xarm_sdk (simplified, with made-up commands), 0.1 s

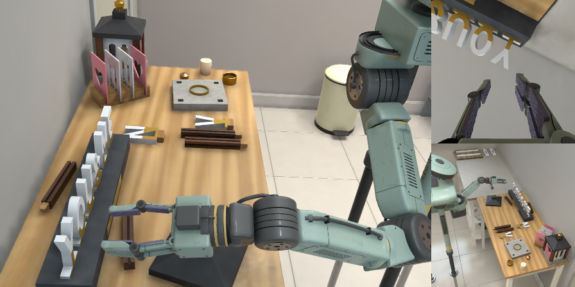R 766 409 960, 98 -10 -17, 2 91 -42, 49. Base. Camera 673 947 1489, -7 -83 -55, -100 4 7
arm.set_servo_cartesian([766.0, 409.3, 960.5, -111.8, 62.9, -115.4])
arm.set_gripper_position(347)
base.move(0.0, 0.0, 0.0)

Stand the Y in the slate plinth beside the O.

arm.set_servo_cartesian([754.1, 410.8, 975.5, -111.3, 62.4, -115.6])
arm.set_gripper_position(630)
base.move(-0.1, 0.0, 0.0)
